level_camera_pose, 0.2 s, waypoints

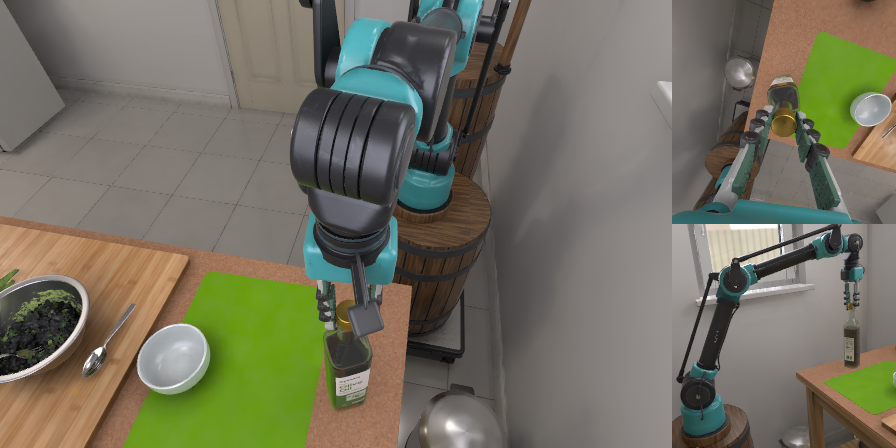R 13 430 228, 0 100 0, -100 0 10, 30. Camera 710, 0 75 66, 100 1 0
R503608307500600500400500510030

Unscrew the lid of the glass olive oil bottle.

R503609307500600500400500510000
